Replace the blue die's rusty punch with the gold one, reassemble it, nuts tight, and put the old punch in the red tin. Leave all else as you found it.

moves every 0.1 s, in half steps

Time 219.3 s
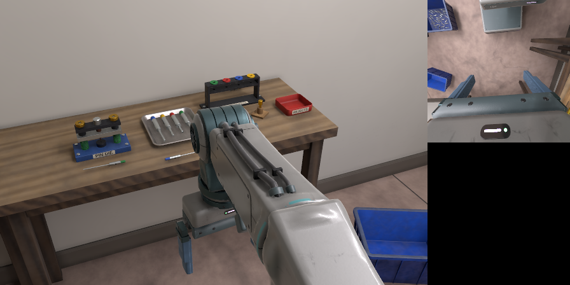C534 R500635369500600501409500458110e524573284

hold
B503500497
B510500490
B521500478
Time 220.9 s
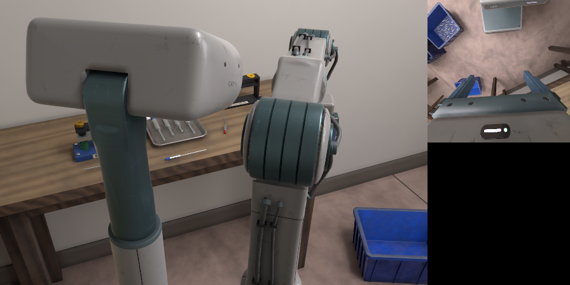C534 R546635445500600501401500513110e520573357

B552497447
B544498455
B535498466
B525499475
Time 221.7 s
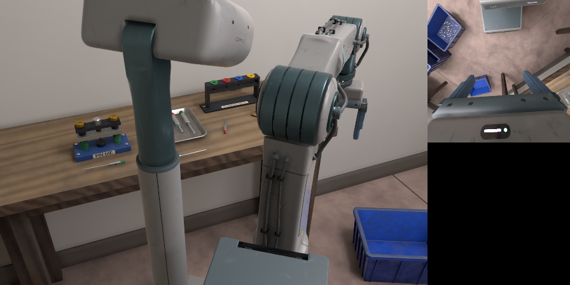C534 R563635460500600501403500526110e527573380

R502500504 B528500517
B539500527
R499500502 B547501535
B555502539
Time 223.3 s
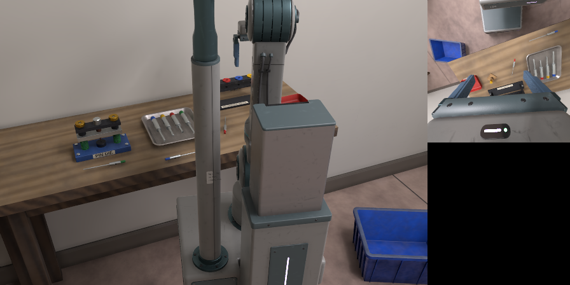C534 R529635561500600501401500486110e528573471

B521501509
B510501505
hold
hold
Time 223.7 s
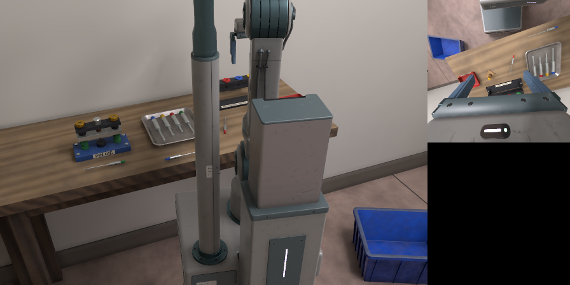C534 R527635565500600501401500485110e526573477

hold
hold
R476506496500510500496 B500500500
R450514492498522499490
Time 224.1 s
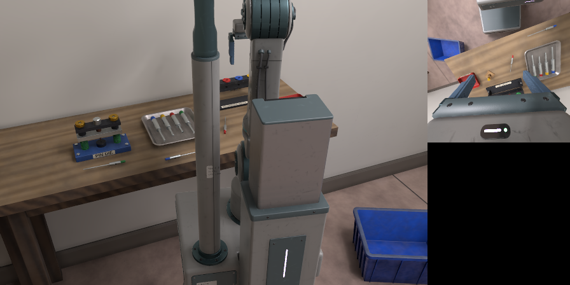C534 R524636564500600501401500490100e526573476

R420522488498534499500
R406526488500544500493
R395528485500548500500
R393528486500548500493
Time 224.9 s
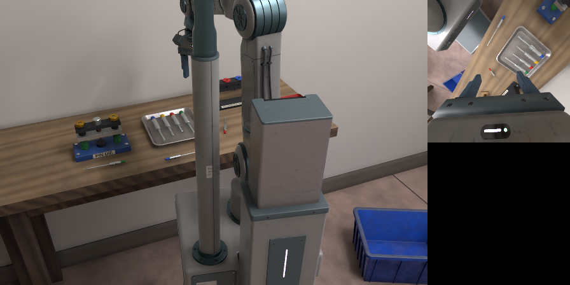C534 R482648558500600500415500552073e523573481

R394528484502548501500
R393528486500548500494
R393530486500548500500
R393530486502550501493
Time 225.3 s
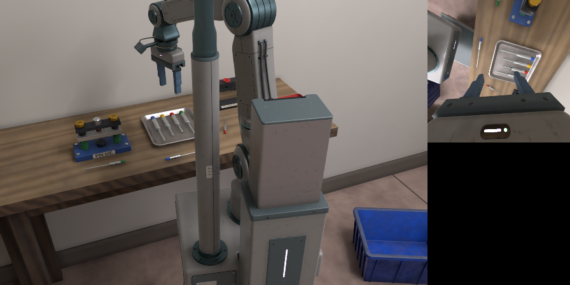C534 R460654554501600500437501578060e518574490

R394530484502550501500
R395530485502548501493
R393530486502548501500
R393530486502548501494
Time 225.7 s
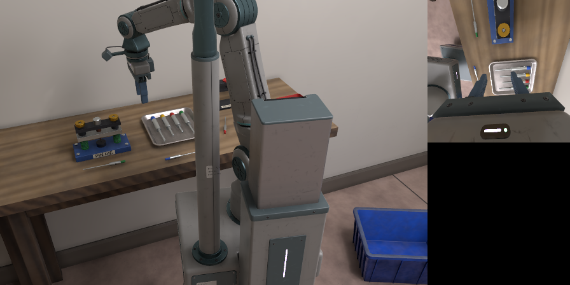C534 R438660551501600500468500595047e509578501

R395528485502548501500
R402526487499544502497
R422522489499536502500
R444516493502526501500
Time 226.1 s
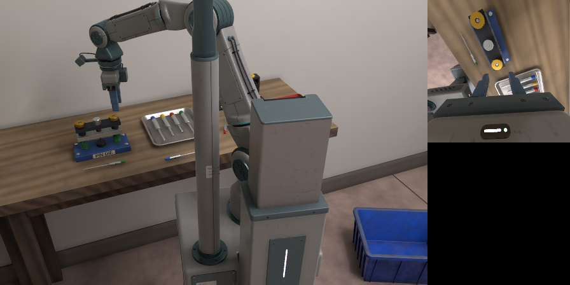C534 R419665548500600499496501600044e496584509

R472508495502514501500
hold
hold
hold
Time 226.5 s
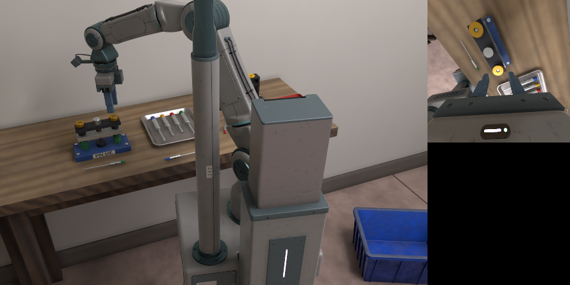C534 R417666548500600500500500600044e493585510

R498520499500510500500
R497540498500520500500
R497550498500516500500
R500542497
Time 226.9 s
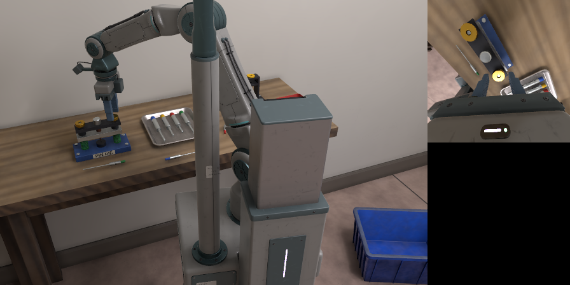C534 R416673547500600500510500600044e491586510

R501524498500502500500
hold
hold
R500500500500500500460
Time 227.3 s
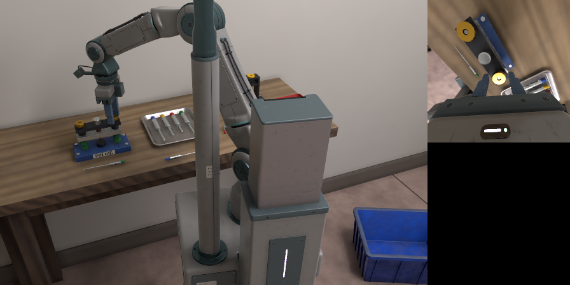C534 R416675547500600500510500599044e490587511

R500500500500500500460
R500500500500500500468
hold
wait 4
R500500500500450500500
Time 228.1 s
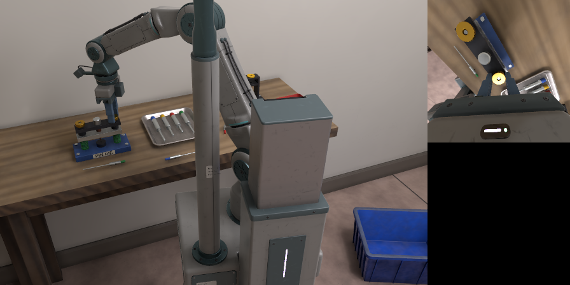C534 R416675547500600500508500600029e490587511

R500500500500400500500e514504522
R500500500499376502500
R500500500497376500500
R500500500498376499500
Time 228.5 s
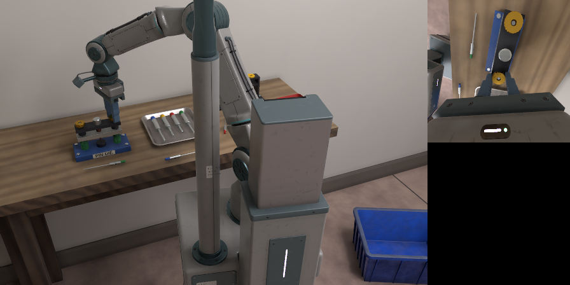C534 R416675547500600500429500570029e493587515

R500500500498376499500
R500500500497376500500e515510530
R498500499497376500500
R498500499498376499500
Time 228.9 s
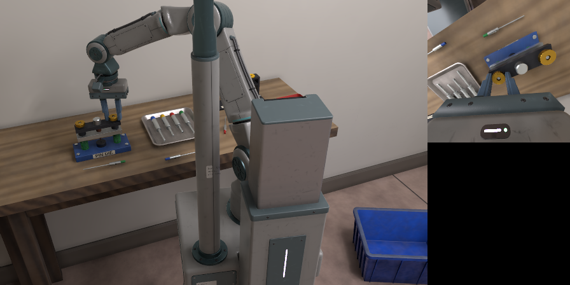C534 R417675547500600500401500490029e496589521

R498500499498376499500e515516535
R498500499498374499500
R498500499498374499500
R498500499500376500500e515520538
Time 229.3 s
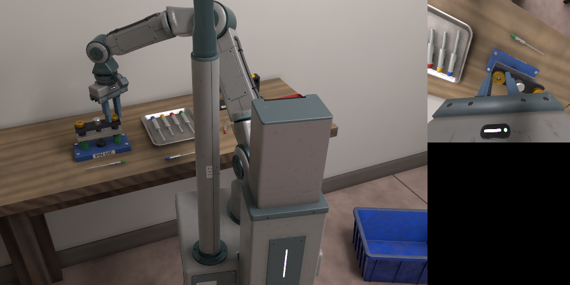C534 R417675547500600500446500416029e499592528

R498500499499376502500
R498500499497376500500
R498500499497374500500e513530541
R498500499497374500500
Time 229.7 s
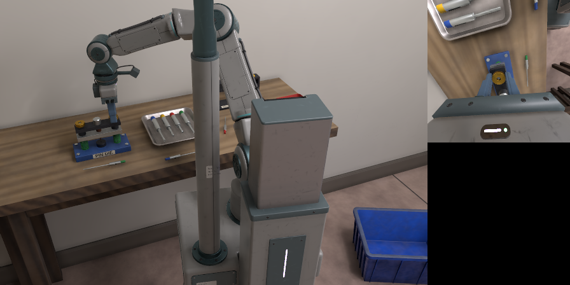C534 R417675548500600500531500405029e502597536

R498498499499376502500e513536544
R498498499499376502500
R497498498497376500500
R497498498498376499500e504540539
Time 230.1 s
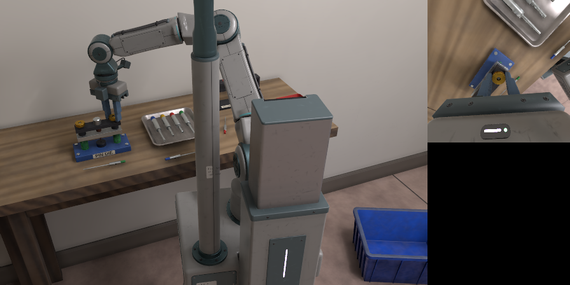C534 R417675548500600500593500464029e504604544

R497498498498376499500
R497498498497374500500
R497498498497382500500e501542533
R497498498499424502500
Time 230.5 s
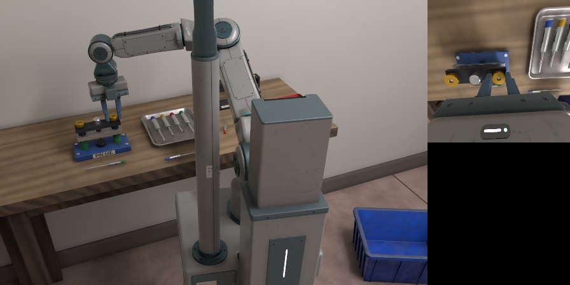C534 R417675548501600500589500546029e505613551

hold
hold
R497498498500500500500
hold
hold
R500500500500500500500
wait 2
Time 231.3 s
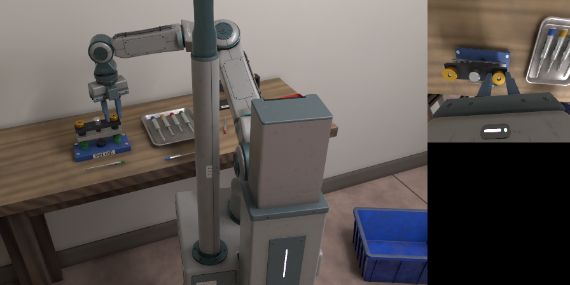C534 R417675548500600500586500551029e505614552

hold
R498500499500500500510
R498500499500500500508
hold
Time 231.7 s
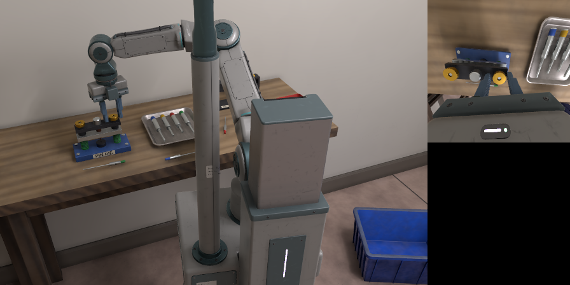C534 R417675547500600500586500551037e504614552

hold
R502500501500504500500
R500500500500542500500
R500498497500588500500
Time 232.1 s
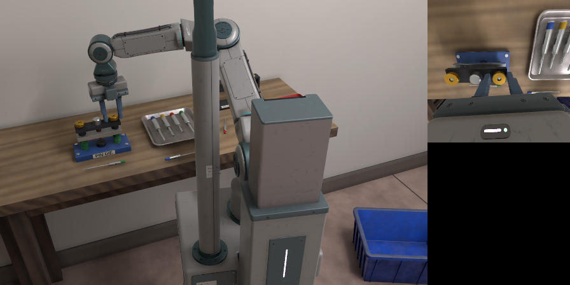C534 R417675548500600500594500533037e504613551

R500498497500616500500e497462469
R501498498502624501500
R500500500502626501500e497462466
R501498498500624500500
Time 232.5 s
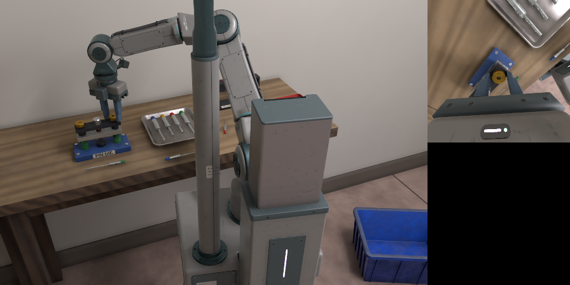C534 R416675547500600500586500448037e504605544

R502500501500624500500
R502500501500624500500
R500500500500624500500e488472462
R500500500500624500500
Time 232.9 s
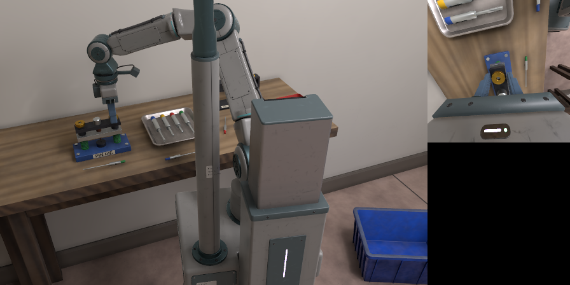C534 R416675547500600500514500401037e502598536

R500500500500624500500
R501498498501624498500e485476465
R502500501501624498500
R500500503500624500500
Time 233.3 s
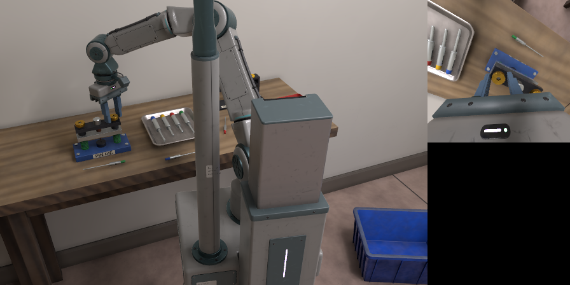C534 R417675547500600500432500427037e499593528

R500500500502624501500
R500498500502624501500e487486469
R500500500500624500500
R502500501500626500500
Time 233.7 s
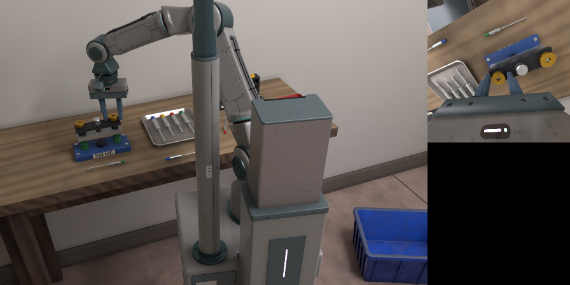C534 R416675548500600500400500507037e496589522

R500500500501624498500
R501498498501624498500
R500500500502624501500
R500500500502624501500e491494479
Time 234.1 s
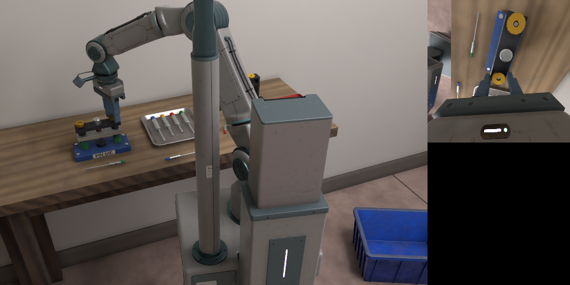C534 R416675547500600500442500582037e493587515

R501500498500624500500
R502500501501622498500
R500498500501584498500
R500500500500538500463
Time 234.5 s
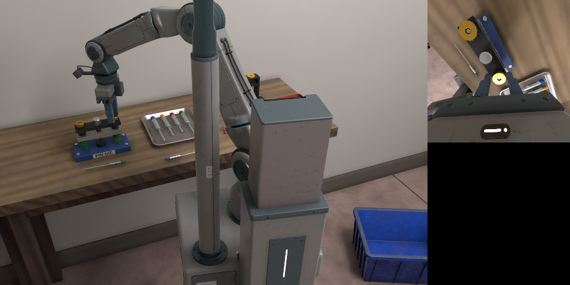C534 R416675547500600500509500600034e490587511

hold
hold
hold
R503500500500494500500
R503500500500458500500
